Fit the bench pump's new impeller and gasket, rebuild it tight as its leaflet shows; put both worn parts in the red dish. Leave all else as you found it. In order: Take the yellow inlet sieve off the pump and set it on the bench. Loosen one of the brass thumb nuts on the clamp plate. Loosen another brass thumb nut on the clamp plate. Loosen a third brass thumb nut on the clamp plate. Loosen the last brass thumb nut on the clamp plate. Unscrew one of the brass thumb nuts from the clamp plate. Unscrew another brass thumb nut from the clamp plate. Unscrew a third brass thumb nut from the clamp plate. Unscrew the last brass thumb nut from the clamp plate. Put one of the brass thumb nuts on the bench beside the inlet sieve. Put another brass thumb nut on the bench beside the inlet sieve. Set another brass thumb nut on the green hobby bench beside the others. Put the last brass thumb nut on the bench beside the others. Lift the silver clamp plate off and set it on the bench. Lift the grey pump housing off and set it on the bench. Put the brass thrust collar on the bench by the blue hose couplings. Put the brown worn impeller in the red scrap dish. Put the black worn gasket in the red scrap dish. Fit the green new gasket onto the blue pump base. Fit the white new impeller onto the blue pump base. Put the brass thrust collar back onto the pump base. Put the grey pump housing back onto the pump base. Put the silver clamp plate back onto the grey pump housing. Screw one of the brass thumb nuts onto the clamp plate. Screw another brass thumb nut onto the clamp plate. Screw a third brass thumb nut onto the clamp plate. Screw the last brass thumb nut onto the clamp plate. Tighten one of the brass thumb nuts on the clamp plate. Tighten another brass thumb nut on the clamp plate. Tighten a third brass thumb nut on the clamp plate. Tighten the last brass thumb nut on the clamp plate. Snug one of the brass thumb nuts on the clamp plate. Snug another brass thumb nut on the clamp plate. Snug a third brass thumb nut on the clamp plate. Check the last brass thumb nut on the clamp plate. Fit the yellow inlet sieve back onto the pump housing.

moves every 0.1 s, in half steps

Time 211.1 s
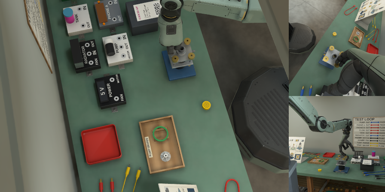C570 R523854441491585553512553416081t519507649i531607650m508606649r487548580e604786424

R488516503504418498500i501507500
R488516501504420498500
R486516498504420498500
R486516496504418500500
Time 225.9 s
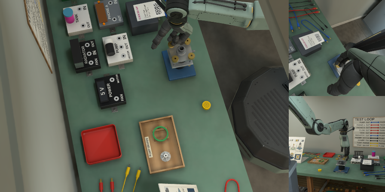C570 R517855430459585466565553554078t519506649i530602650m508605650r487548580e608791420

R508510487498422502500i501506500
R510510487498422502500i502507500m500502500
R511510489500422502500
R513512489498424502500i502508500
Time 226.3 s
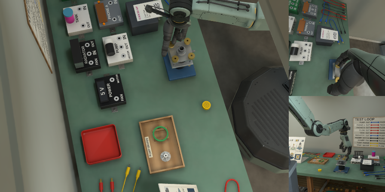C570 R521855427484585449525553581078t519507649i530603650m508605650r487548580e611793420

R513512491498424500500
R515512496498424500500i502509499
R517512496496424500500
R516512498496424500500i503510499
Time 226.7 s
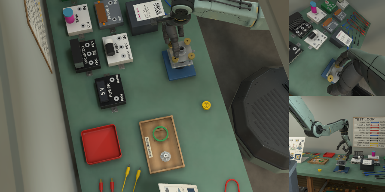C570 R525855426515585449477553582079t519507649i530604649m508606650r487548580e612794421

R516512502498424500500
R516512504498424500500
R516512504496424498500i503510500
R513512506496422498500m500501501
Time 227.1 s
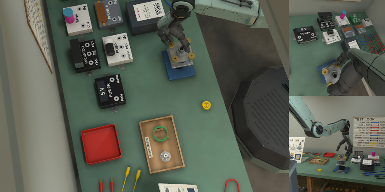C570 R528854428537585462441553561080t519507649i531604649m508606650r487548580e613794422

R513512508496420498500
R513512510498420496500i502510500m500499500
R511512511498422496500i502510500
R511514511498422496500i502510500
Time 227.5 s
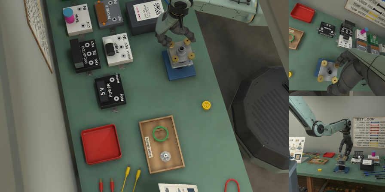C570 R531854433552585494416553512080t519507649i531605650m508605650r487548580e611793423

R509514513498422496500i502510499
R507514513499422494500
R504514515499422494500
R502514514501420494500
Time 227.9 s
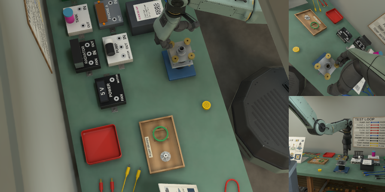C570 R530854437547585524424553463080t519507649i531606650m508605650r487548580e609791424

R500514514501420494500
R498516514501420494500
R496516514502420496500
R495516511502418496500
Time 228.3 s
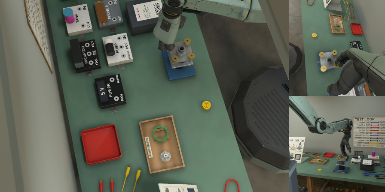C570 R527854440524585547458553426080t519507649i531607650m508605650r487548580e606789425

R492514513505418495500
R491514511505420495500i501508499
R489516509504420496500i501506500
R489516507504418496500
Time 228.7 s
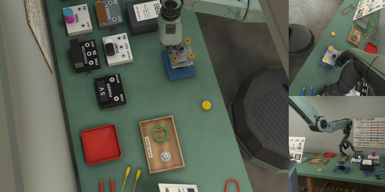C570 R523854441493585553509553416081t519507649i531608650m508605650r487548580e604786424

R489516505506418499500
R488516503506420499500i501505500
R486518500506420499500i501504500
R486516498506418501500i501504500
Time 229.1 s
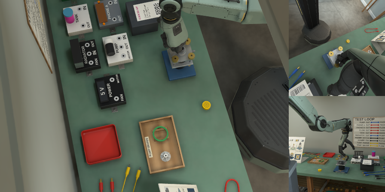C570 R519854440464585540556553436081t519507649i531608650m508605650r487548580e603786423

R486516496504418500500i501503500
R487516494504424500500
R490506499506450503500i501503500
R494496501
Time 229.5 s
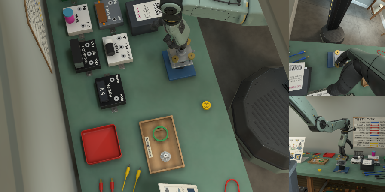C570 R517854438451585521578553467081t519507649i530609650m508605650r487548580e604786422

R498494502i502502500
R500498500502498502500i501498500
Ri499496500
hold
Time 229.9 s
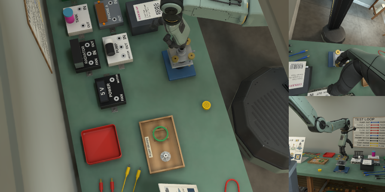C570 R516853438450584521577554468081t519506649i531607650m508605650r487548580e604787421

R500500500500504500500
R504502504500530500500i500499500
R509502511500562500500
R511502511500576500500
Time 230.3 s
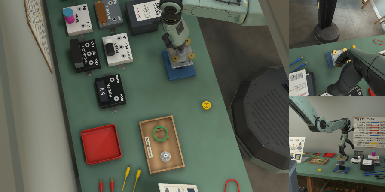C570 R518853440459584536563555445080t519506649i531606650m508605650r487548580e604787422

R513500510500578500500
R515500508500578500500
R513500506500578502500
R514500502500578502500
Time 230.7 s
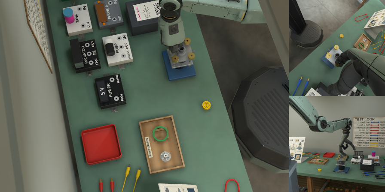C570 R522853442483584552526555421080t519506649i531606650m508605650r487548580e604786423

R516500500500578500500
R516500498500578500500
R515500494500578500500
R515500492500578500500
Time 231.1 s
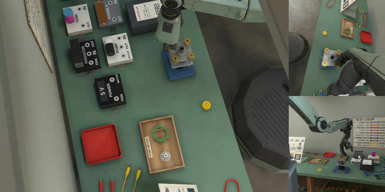C570 R527853441520584551470555422080t519506649i531606650m508605650r487548580e605787424

R515500492500578500500
R513502489500578502500
R509500489500580502500
R508500487500578500500
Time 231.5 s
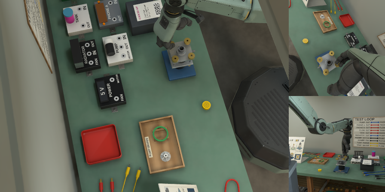C570 R531853438545584530430554454080t519506649i531606650m508605650r487548580e608790425

R506500485500576500500
R504500484500576500500
R502500484500576500500
R500502484500574500500
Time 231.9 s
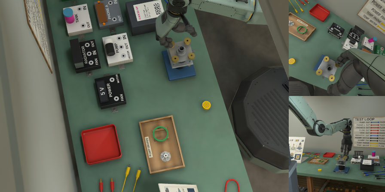C570 R532853433555584500416555500080t519506649i531606650m508605650r487548580e610792424

R498500486500574500500
R494500485502576500500
R491500487502576500500
R491500489500576500500
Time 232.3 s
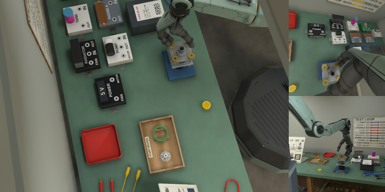C570 R530853429545584470430554547080t519506649i531606650m508605650r487548580e612794423

R491500489500574500500
R489500491500574500500
R485500492500574500500
R485500494500572500500
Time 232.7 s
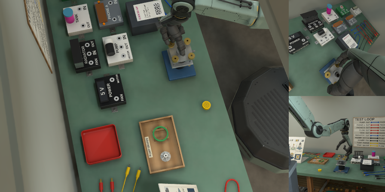C570 R526854426521584450468554577080t519506649i531606650m508605650r487548580e613794422

R486500498500572500500
R486500500500574500500
R486500500500574500500
R485500504502572500500
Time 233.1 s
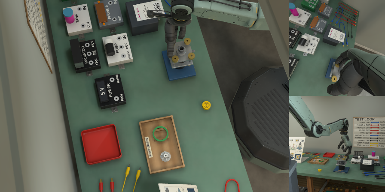C570 R522854426491584446515554583080t519506649i531606650m508605650r487548580e612794421

R487500507502572500500
R487500507500574500500
R489500509500574500500
R491500511500574500500
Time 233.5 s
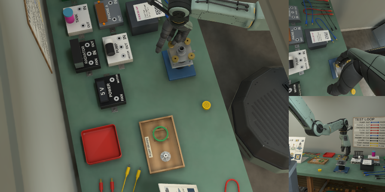C570 R518854429463584461557554562080t519506649i531606650m508605650r487548580e610792420

R491500511500576500500
R492498513500576500500
R496500516500576500500
R496502514500568500500
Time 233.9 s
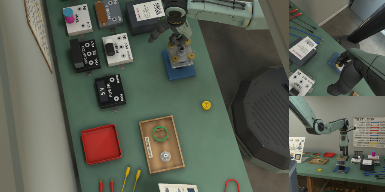C570 R516854433447584488582554520080t519506649i531606650m508605650r487548580e608790420

R499508508500540500500
R500514502500504500500
R503514492500464500500
R502512486500434500500
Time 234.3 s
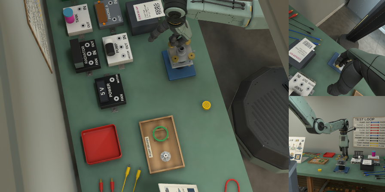C570 R516854432448584484580554526078t519506649i530603650m508605650r487548580e607789420

R502512484498424500500i500504500m500501500
R504512484498422500500
R508510485498420502500i501506500m500502500
R510510485498420502500
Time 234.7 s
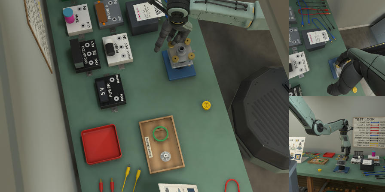C570 R518854429467584458553554566078t519507649i530602650m508605650r487548580e609791420

R512510487498424502500i501507500
R513512489498424502500i501507500
R513512491498424500500i501508500m500502500
R515512494498424500500
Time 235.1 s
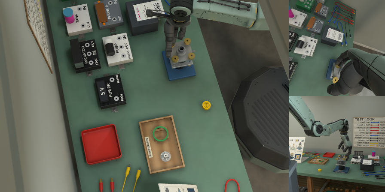C570 R522854426495585447508553584079t519507649i530603650m508606650r487548580e611793421

R517512496498424500500i502509500
R517512496498424500500
R516512498496424500500i502510500m501501501
R518512502496424498500i503510499m500500501
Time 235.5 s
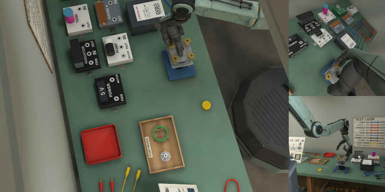C570 R526854427524585453461553575080t519507649i530604650m508607650r487548580e613794421

R518512504498424498500m500499500
R515514506496424498500
R513514508496422498500
R515512508498420496500i502510499
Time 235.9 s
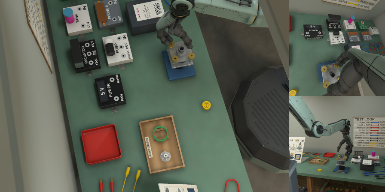C570 R529854429544585471430553548079t519507649i531604650m508606650r487548580e613794423

R513512510498420496500
R511514511496422496500
R511514513498422496500i502509500
R509514513498422496500
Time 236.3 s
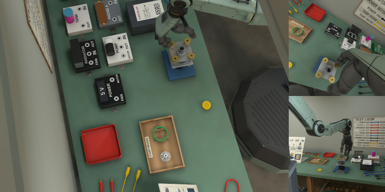C570 R531854434552585505415552494080t519507649i531606650m508606650r487548580e611793424

R504514515499422494500
R504514515501422494500
R502514514501420494500
R500514514501418494500
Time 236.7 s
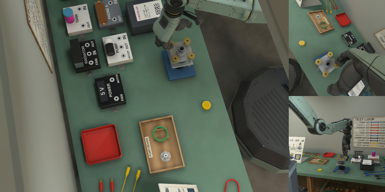C570 R529854438541585534433553448080t519507649i531607650m508606650r487548580e608790425

R498516514503418494500
R496516514503420494500
R494516513503420494500
R492516513504418496500i501507500
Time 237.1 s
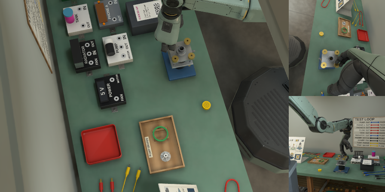C570 R526854441514585551475553419081t519507649i531607650m508606650r487548580e605787425

R491516509504418496500
R489516507504420496500i501506500
R487518507506420497500i501505499
R487518505506420499500
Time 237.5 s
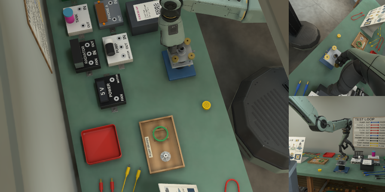C570 R522854441482585550526553419081t519507649i531608650m508606650r487548580e603786424

R486518502506420499500
R486516500506418499500i500503500
R486514498506420501500i500500501
R486514496504420502500
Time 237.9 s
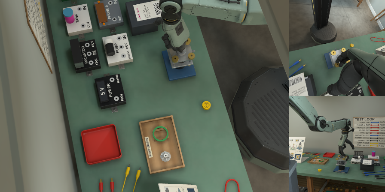C570 R518854439457585531568553449082t519507649i531610650m508605649r487548580e603786422

R488510497504432502500i501498501m500502501
R490500501506464503500i501498500
R494494503506488503500i501497500
R498494500
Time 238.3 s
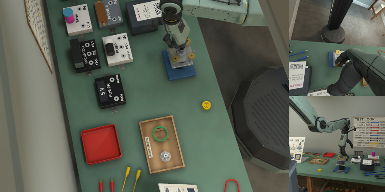C570 R516853438450584521578554467081t519506649i532607650m508606650r487548580e604787422

Ri499498500
Rm500499500
hold
hold
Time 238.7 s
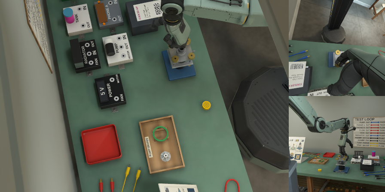C570 R517853438450584522577555468080t519506649i531606650m508606650r487548580e605787421

hold
hold
hold
R504492504498522500500
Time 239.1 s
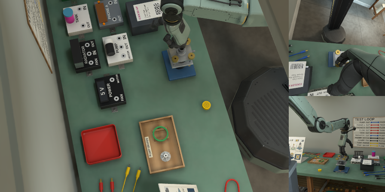C570 R517853438450584523577555466080t519506649i531606650m508606650r487548580e605787421

R505488509498546500500
R507488509500562500500
R511488509500574500500
R515490508500578500500
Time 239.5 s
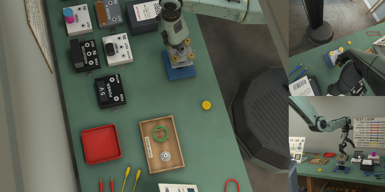C570 R519850441468584544550554433080t519506649i531606650m508606650r487548580e604786422

R520494504500578500500
R520498500500578500500
R523500497500578500500
R525502493500578500500
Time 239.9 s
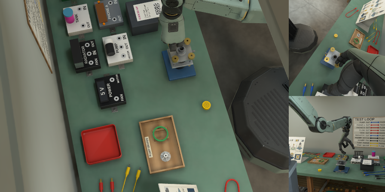C570 R526849441499584555503555416080t519506649i531606650m508606650r487548580e605787423

R527502489500578500500
R526500487500576500500
R526500485500576500500
R526500483500576500500
